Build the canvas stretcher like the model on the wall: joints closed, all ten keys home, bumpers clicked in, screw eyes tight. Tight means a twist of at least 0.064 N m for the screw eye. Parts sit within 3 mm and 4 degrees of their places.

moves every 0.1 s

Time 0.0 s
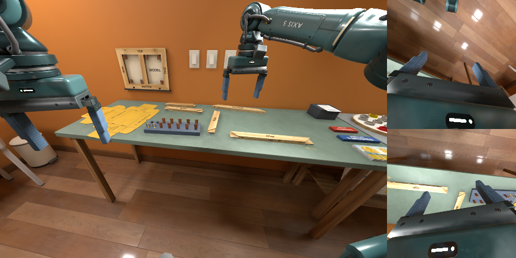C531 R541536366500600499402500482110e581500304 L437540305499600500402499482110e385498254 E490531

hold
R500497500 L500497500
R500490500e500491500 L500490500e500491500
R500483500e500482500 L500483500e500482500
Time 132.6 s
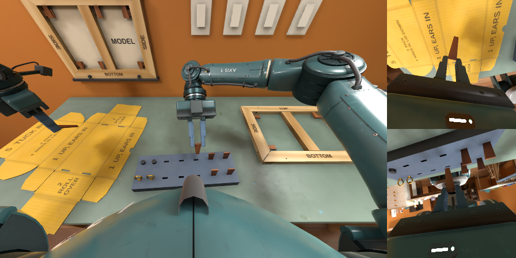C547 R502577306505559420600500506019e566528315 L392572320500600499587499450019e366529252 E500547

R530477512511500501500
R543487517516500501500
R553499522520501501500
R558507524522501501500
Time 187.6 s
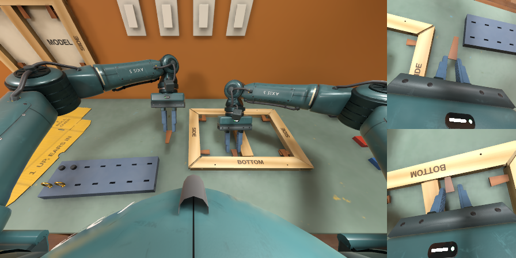C547 R536602318501580440400500498029e593541307 L477584330500578437400500500019e423536314 E500547

hold
hold
R499501500500500500492
hold
hold
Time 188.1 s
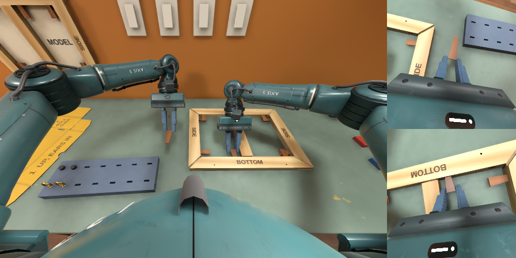C547 R535602318501580440400500498022e593541307 L477584330500578437400500500019e423536313 E500547

hold
hold
R501490500 L503492500e502492500
R501479500 L509485500e509484502
R500468500 L526490500e522489504
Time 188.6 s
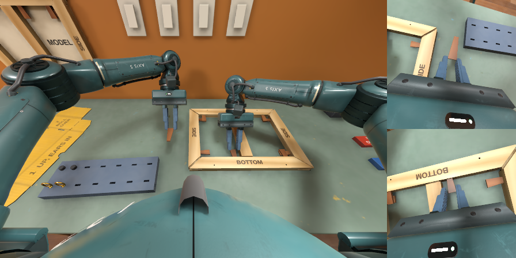C547 R535596318501580440400500498022e594539307 L480581330500578437400500500019e425533314 E500547

R502464499 L543502499e536501506
R510463500 L554511499e548508506
R522464500e515479490 L557515499e554511503
R535465500e522472483 L555518499e553513500
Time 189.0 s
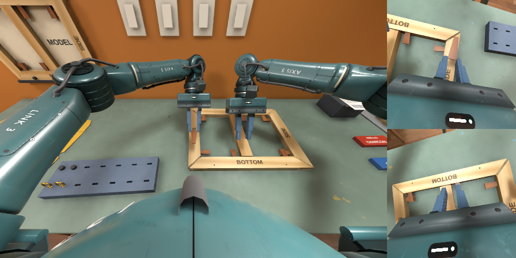C547 R540583318501580440400500498022e598531304 L499584330500577437400500501019e443535316 E500547

R542466499e523466479 L548521499
R536473499e518469480 L531523499
R526482499e510477486 L514522499500499500500
R513491500 L503514501
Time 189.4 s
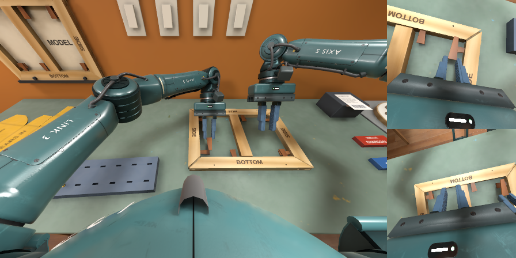C547 R554572318501580440400500498022e605519296 L513593330500577437400500500019e459541314 E500547

hold
L500500500
hold
hold
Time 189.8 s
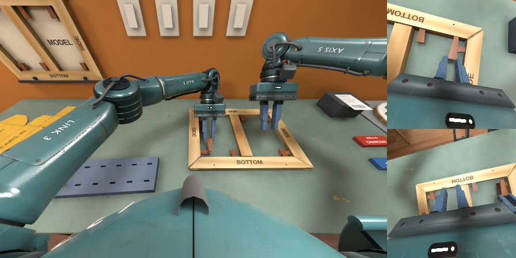C547 R555571318501580440400500498022e605518296 L513595330500577437400500500019e459541314 E500547

hold
L497507499501501501509
L494515498502501501500
L495517497501501501500
L497513496
